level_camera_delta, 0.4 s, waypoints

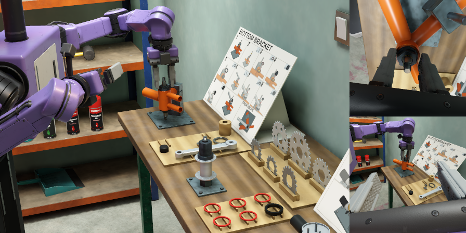R -196 430 1305, 26 7 96, 93 -29 -23, 94. L -59 635 1811, 0 100 0, 98 0 21, 38. Camera 1645, -1 38 92, 100 4 0

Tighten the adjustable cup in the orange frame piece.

R500500500 L500501500500462500462
